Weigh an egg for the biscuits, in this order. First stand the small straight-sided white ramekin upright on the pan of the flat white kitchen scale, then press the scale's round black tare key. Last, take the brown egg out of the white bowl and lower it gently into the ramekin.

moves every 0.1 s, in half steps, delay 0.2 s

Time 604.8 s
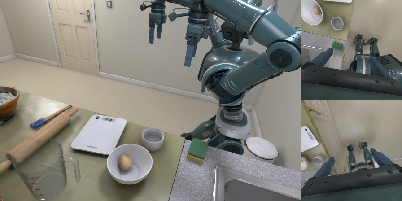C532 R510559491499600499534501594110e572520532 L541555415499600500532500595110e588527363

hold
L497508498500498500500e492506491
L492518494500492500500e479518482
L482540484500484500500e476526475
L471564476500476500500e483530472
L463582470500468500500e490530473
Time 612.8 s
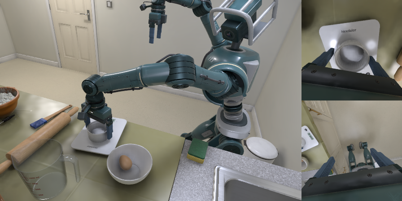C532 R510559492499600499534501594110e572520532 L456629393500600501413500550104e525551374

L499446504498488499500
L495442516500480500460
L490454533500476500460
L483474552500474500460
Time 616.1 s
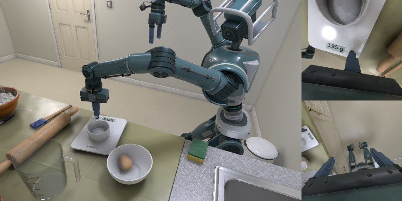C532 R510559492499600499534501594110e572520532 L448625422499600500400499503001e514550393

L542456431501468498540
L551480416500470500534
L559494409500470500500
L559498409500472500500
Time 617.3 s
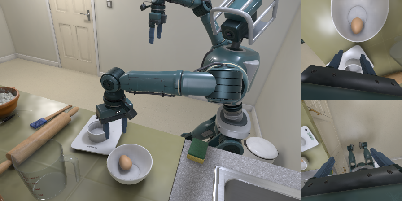C532 R510559491499600499534501594110e572520532 L480615370499600502418500443053e553551352

L536512439498482499500
L523508462498488499500
L510504483
L503500492
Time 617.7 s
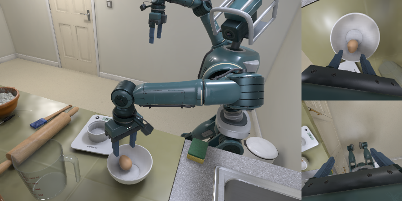C532 R510559491499600499534501594110e572520532 L488617357499600502426500433053e562550349

hold
hold
L500512500500502500500
L500526500
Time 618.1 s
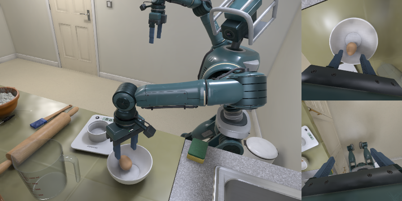C532 R510559491499600499534501594110e572520532 L488617356499600501427500432053e562549349

L502544501500504500500
L502554501
L502554501
L500542500500500500497
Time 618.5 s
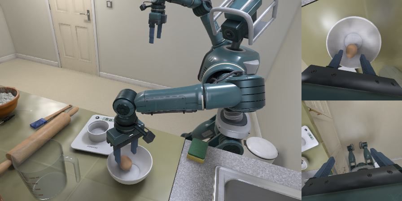C532 R510559491499600499534501594110e572520532 L488625356499600501425500434053e561552348

L500530500
L500518500500500500497
L500508500
L500502500500500500497
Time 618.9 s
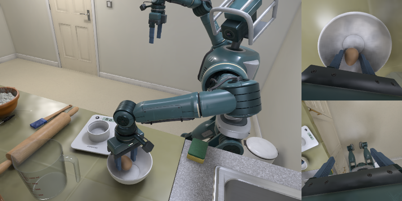C532 R510559491499600499534501594110e572520532 L488632356499600501425500434048e559555348

L500500500
L500500500500500500497
hold
L500500500500500500497
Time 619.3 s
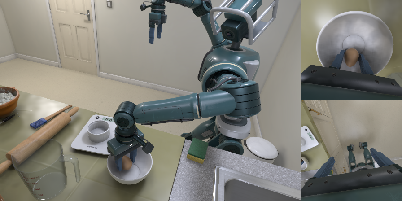C532 R510559491499600499534501594110e572520532 L488633356499600501425500434042e559555348

hold
L500498500500500500497
L500486500
L500470500
L500444500
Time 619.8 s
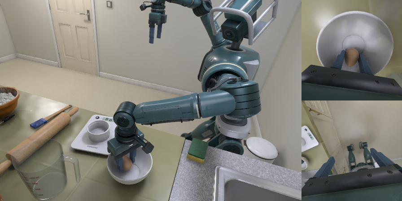C532 R510559491499600499534501594110e572520532 L488632356499600501425500434040e560555348

L497426500498500499500
L489420512497500498500
L478430526495500496500
L457452548495500496500e452492521
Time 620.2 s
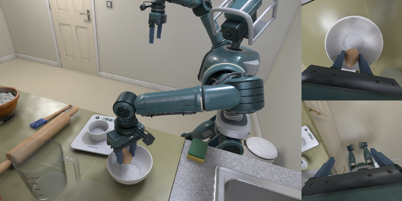C532 R510559491499600499534501594110e572520532 L488620356500600500425500434040e561550349

L441476565495498496500e429488534
L432494577498498496500e417480550
L429498581498500496500
L426500585497500498500
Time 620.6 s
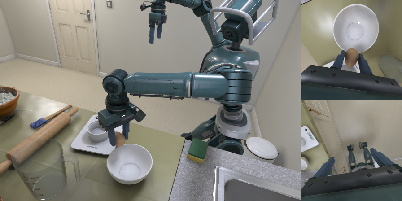C532 R510559491499600499534501594110e572520532 L478611367502600497425500433040e548547356

L427502583497500498500
L433508575497500498500
L446514562
L466522539497500500500
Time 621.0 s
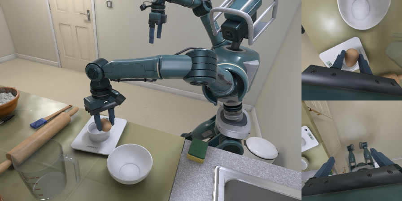C532 R510559492499600499534501594110e572520532 L463611385506600494425501434040e530543373

L482524517
L495516504
hold
L500502500
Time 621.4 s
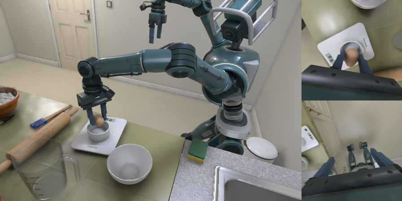C532 R510559492499600499534501594110e572520532 L457616392506600493425500434040e524545379

hold
hold
L501512498
L501526498
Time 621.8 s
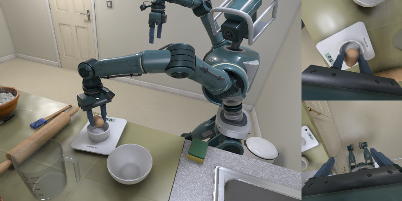C532 R510559491499600499534501594110e572520532 L457616393506600493425500434040e525545379

L501542498
L500546500
L500538500
L500526500
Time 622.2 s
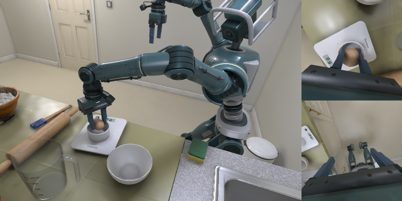C532 R510559491499600499534501594110e572520532 L457623392506600493425500434040e523547379

L500516500
L500512500
hold
hold
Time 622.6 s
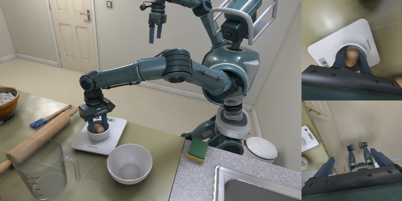C532 R510559491499600499534501594110e572520532 L457628392506600493425500434040e522549379

hold
L501506498501500498506
hold
hold
